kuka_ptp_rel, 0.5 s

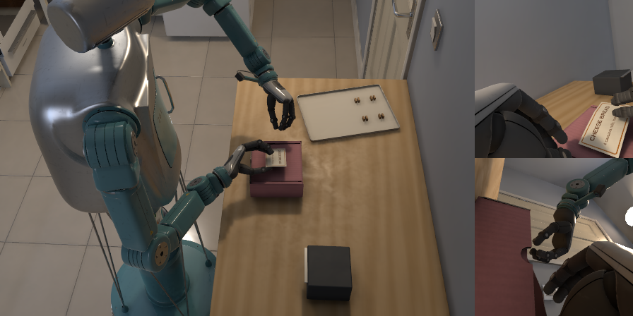R joints 4 19 -61 93 -112 -36 68, 396 4 101, 97 -2 -24, 14 85 51, 30, tips 16 24 124, 21 69 126, 4 69 125. L joints 78 46 -123 85 29 25 74, 448 126 111, -14 -61 -78, -73 59 -33, 6, tips 15 -37 124, 21 -58 126, 4 -57 126. Torso joints 440. Base. Camera 260 -1015 1309, 3 65 -76, 99 -11 -5

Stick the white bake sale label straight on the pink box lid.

R: PTP_REL {A1 0.65, A2 -0.12, A3 -0.92, A4 -1.70, A5 -1.18, A6 -1.34, A7 1.83}
R: SET_thumb({thumb_x -0.9, thumb_y -0.1, thumb_z 0.0})
L: PTP_REL {A1 -0.57, A2 -0.21, A3 0.68, A4 0.59, A5 0.28, A6 -0.98, A7 -0.58}
L: GRIP(6.4)
